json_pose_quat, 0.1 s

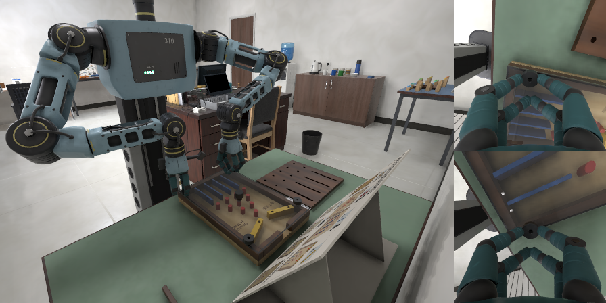R 298 -83 843, 0 0 -100, 93 -36 0, 18, tips 17 -17 130, 19 18 131, -19 5 126, -19 -5 126. L 308 133 841, 0 0 -100, 98 21 0, 19, tips 19 17 130, 19 -18 131, -19 -4 126, -19 6 126. Base. Camera 859 -374 1256, -68 61 -41, 67 74 -2
{"right": {"position": [0.298, -0.083, 0.843], "rotation": [0.001, 0.825, 0.565, -0.001], "gripper": 0.018, "thumb": [0.017, -0.017, 0.130], "index": [0.019, 0.018, 0.131], "middle": [-0.019, 0.005, 0.126], "ring": [-0.019, -0.005, 0.126]}, "left": {"position": [0.308, 0.133, 0.841], "rotation": [0.000, -0.629, -0.778, -0.002], "gripper": 0.019, "thumb": [0.019, 0.017, 0.130], "index": [0.019, -0.018, 0.131], "middle": [-0.019, -0.004, 0.126], "ring": [-0.019, 0.006, 0.126]}, "base": [0.000, 0.000, 0.000]}

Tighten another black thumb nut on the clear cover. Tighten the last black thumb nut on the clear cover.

{"right": {"position": [0.297, -0.082, 0.843], "rotation": [0.001, 0.834, 0.551, -0.001], "gripper": 0.003, "thumb": [0.018, 0.006, 0.120], "index": [0.017, -0.017, 0.110], "middle": [-0.019, -0.015, 0.114], "ring": [-0.019, 0.014, 0.113]}, "left": {"position": [0.306, 0.133, 0.842], "rotation": [0.001, -0.662, -0.750, -0.001], "gripper": 0.004, "thumb": [0.018, -0.006, 0.120], "index": [0.022, 0.017, 0.110], "middle": [-0.019, 0.015, 0.114], "ring": [-0.019, -0.015, 0.113]}}
